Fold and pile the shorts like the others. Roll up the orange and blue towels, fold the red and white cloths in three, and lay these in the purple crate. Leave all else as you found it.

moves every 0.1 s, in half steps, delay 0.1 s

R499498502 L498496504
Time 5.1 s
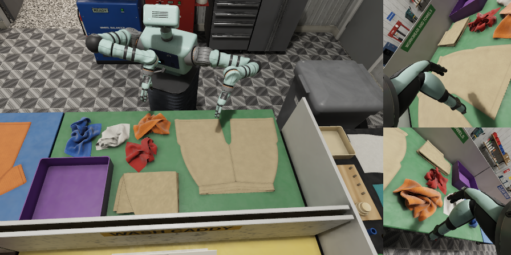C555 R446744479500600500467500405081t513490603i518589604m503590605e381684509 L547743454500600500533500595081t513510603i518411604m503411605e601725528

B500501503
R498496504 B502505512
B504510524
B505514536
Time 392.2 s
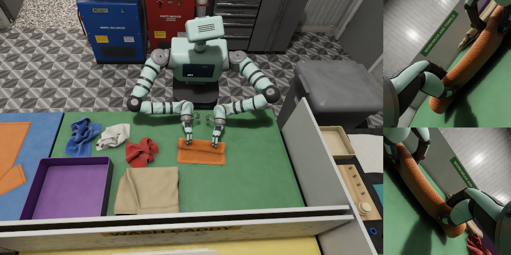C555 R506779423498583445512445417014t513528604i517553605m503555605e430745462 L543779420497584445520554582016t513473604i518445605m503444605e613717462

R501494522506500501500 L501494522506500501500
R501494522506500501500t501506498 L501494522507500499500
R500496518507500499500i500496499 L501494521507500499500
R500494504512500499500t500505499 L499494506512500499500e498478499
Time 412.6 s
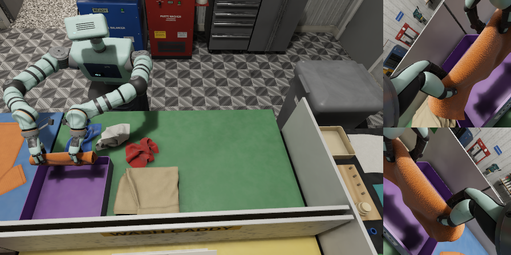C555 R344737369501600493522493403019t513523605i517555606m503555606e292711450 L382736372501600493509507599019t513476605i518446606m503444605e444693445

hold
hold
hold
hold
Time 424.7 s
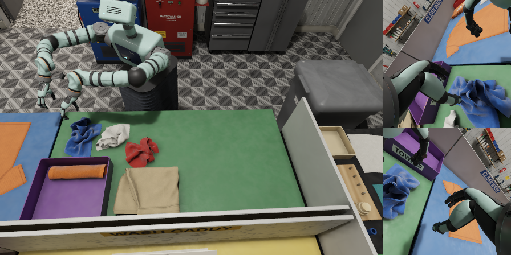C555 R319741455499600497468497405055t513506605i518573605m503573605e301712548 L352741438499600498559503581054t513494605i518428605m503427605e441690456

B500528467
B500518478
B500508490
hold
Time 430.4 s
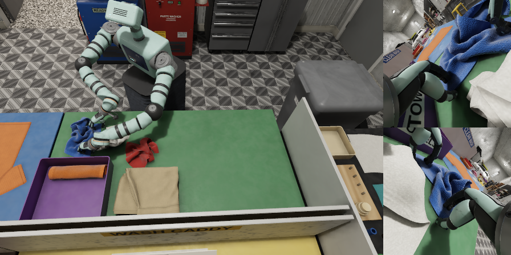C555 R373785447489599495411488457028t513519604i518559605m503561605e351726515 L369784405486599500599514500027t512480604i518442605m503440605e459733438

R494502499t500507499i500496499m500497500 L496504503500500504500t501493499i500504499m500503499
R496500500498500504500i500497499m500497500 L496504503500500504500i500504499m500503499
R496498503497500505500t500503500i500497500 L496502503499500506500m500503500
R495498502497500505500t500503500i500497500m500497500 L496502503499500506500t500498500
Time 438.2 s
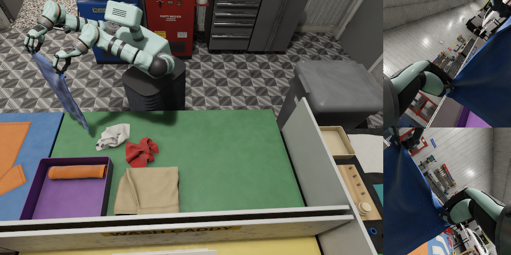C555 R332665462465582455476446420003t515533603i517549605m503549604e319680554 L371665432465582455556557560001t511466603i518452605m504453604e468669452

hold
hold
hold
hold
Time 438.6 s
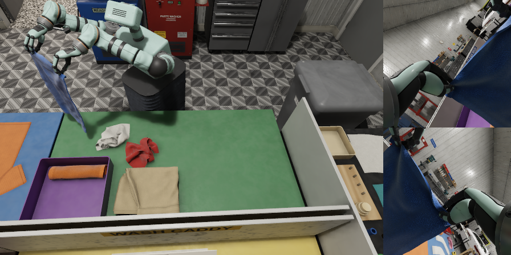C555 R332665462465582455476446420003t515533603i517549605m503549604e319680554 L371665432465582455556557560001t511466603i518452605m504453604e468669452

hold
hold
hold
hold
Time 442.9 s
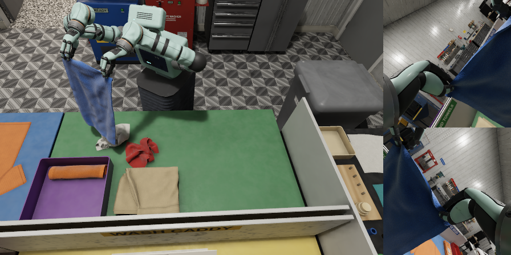C555 R385658442475582448494445416003t515533603i517549605m503549604e351676531 L428658421475582449542557571001t511466603i518453605m504453604e512667461

B459552575
B458553575
B459552574
B461550572
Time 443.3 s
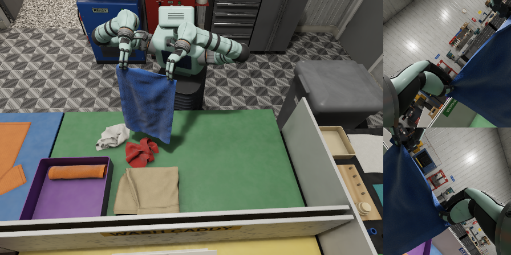C555 R444658434487582444513445417003t515533603i517549605m503549604e390677514 L492658423487582444525557578001t511466603i518453605m504453604e562667481

Lm500503499 B463547568
L490498502 B466543561
B471537553
B477531544
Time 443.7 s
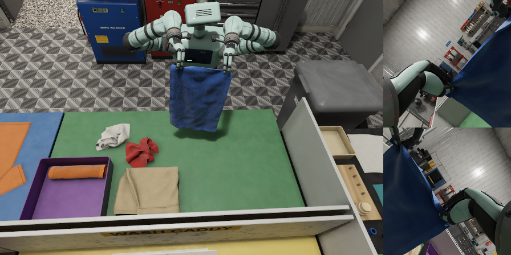C555 R497657438498582443529445421003t516533603i517549605m503549604e429677505 L545658437498582443509557582000t510466603i518453605m503453605e604667508

B482525534
Lt503492497 B488517523
B494508512
hold
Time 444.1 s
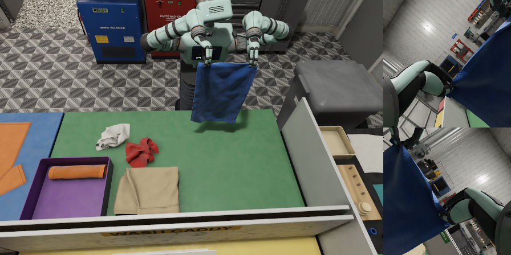C555 R520657444503582443536445424003t516533603i517549605m503549604e450677504 L569658447504582443501557582000t510466603i518453605m503453605e623667526

hold
hold
hold
hold
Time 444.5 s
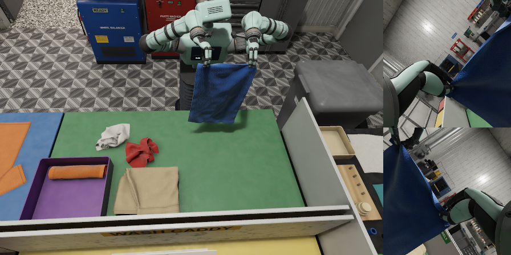C555 R519658443504582443536445424003t516533603i517549605m503549604e451677504 L568658446504582443501557582000t510466603i518454604m503453605e624667527

hold
hold
hold
hold
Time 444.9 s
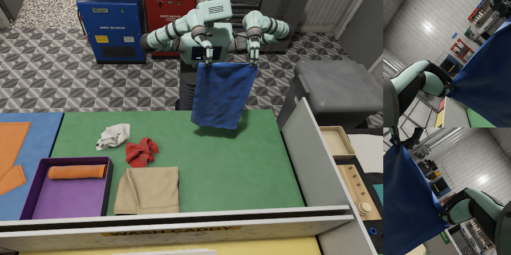C555 R520657444504582443536445424003t516533603i517549605m503549604e451677504 L569658447504582443501557582000t510466603i518454604m503453605e624667527

hold
hold
hold
hold
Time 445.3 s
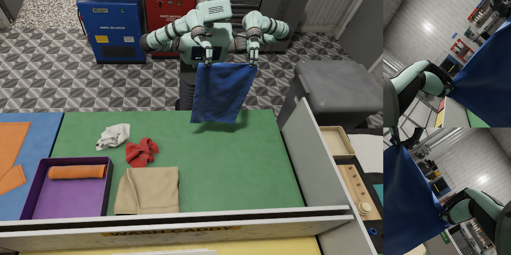C555 R520658444504582443536445424003t516533603i517549605m503549604e451677504 L568658447504582443501557582000t510466603i518454604m503453605e624667527

hold
hold
hold
hold
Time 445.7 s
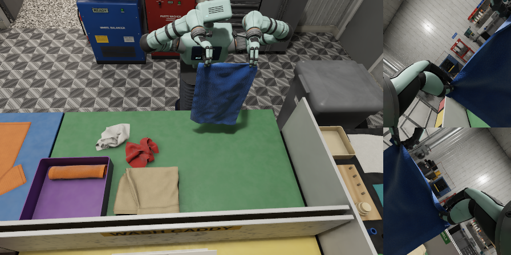C555 R520658443504582443536445424003t516533603i517549605m503549604e451677504 L568658447504582443501557582000t510466603i518454604m503453605e624667527

L500496504
hold
hold
hold
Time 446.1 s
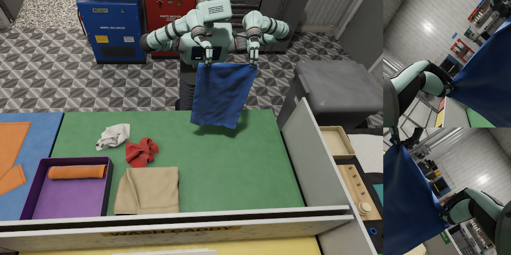C555 R520658444504582443536445424003t516533603i517549605m503549604e451677504 L568658447504582443501557582000t510466603i518454604m503453605e624667527

hold
hold
hold
hold
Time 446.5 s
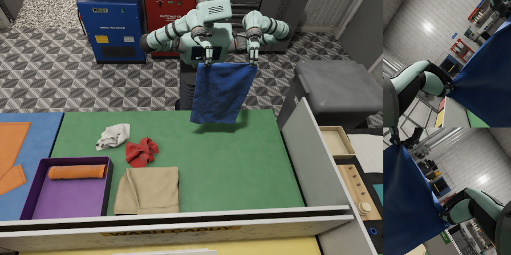C555 R520658444504582443536445424003t516533603i517549605m503549604e451677504 L568658447504582443501557582000t510466603i518454604m503453605e624667527

hold
hold
hold
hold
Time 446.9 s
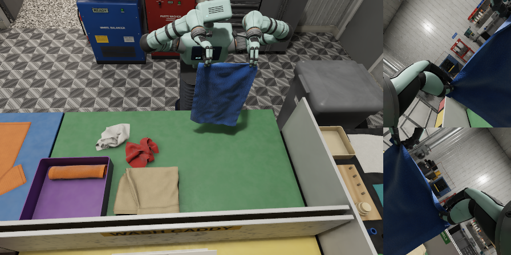C555 R520658444504582443536445424003t516533603i517549605m503549604e451677504 L568658447504582443501557582000t510466603i518454604m503453605e624667527

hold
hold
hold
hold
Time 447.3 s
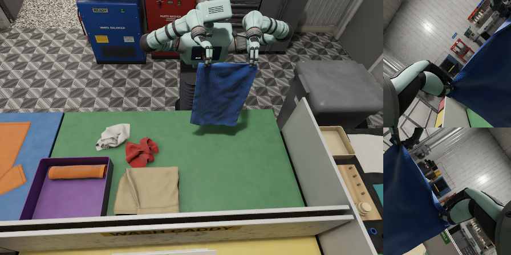C555 R520658444504582443536445424003t516533603i517549605m503549604e451677504 L568658447504582443501557582000t510466603i518454604m503453605e624667527

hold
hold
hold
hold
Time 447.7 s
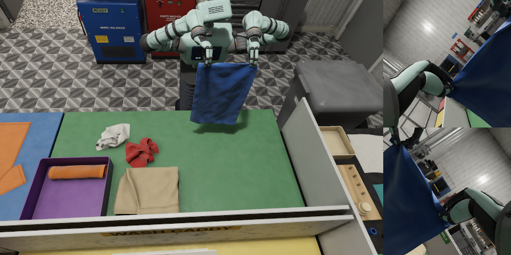C555 R520658444504582443536445424003t516533603i517549605m503549604e451677504 L568658447504582443501557582000t510466603i518454604m503453605e624667527

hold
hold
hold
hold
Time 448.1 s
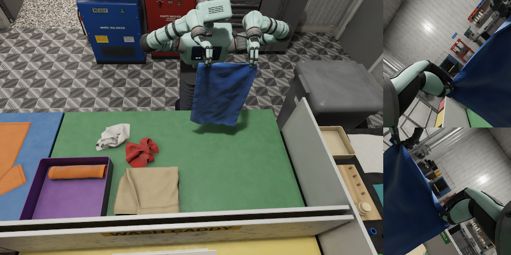C555 R520658444504582443536445424003t516533603i517549605m503549604e451677504 L568658447504582443501557582000t510466603i518454604m503453605e624667527

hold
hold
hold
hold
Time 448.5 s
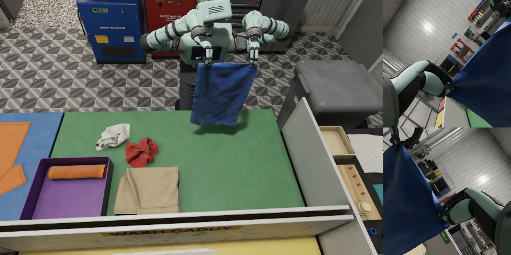C555 R520658444504582443536445424003t516533603i517549605m503549604e451677504 L568658447504582443501557582000t510466603i518454604m503453605e624667527

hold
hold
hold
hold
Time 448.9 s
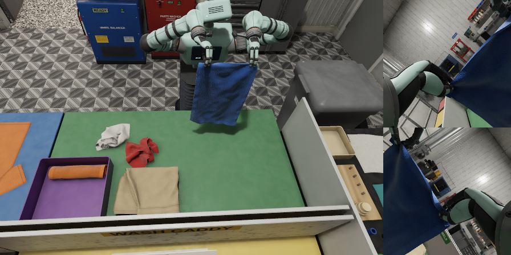C555 R520658444504582443536445424003t516533603i517549605m503549604e451677504 L568658447504582443501557582000t510466603i518454604m503453605e624667527

R500500491498500499500 L501500489498500499500
R499502475 L500502476
R499506464498502499500 L501504465497500501500
R499508460496502498500 L502506459496500500500
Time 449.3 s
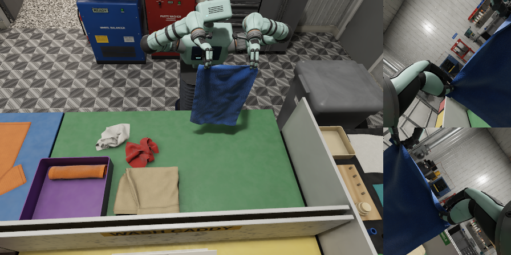C555 R520658440504581442536445425003t516533603i517549605m503549604e452678503 L568658443504582442501558582000t510466603i518454604m503453605e623668526

R500508458494502499500 L503510457494502499500
R499508455494502499500 L501510456
R500512453495502497500 L502510454494500499500
R499514451495502497500 L502514450494500499500
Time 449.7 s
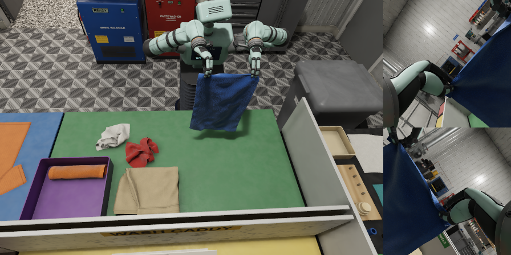C555 R520661429504579439534442426003t516533603i517549605m503549604e455681501 L569661433504580440502560580000t510466603i518454605m503453605e621671521

R501516447495502497500 L501516445494500499500
R500518445495502497500 L503516446494500499500
R501520445494502499500 L503518446494502499500
R502520448492502498500 L502518448492502498500
